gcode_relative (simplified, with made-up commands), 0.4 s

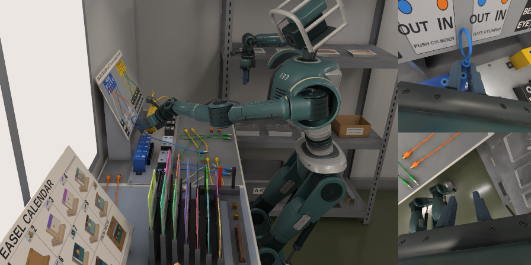R 198 -474 225, 0 -1 -100, -34 -94 1, 32. L 678 -105 115, 69 -37 -62, -49 -87 -3, 14. Base. Camera 427 1469 807, 0 -91 -41, -100 -1 2

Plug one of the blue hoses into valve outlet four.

T2 G91 G1 X-2.1 Y-1.1 Z-2.2 A0.0 B0.0 C0.0 S6.3
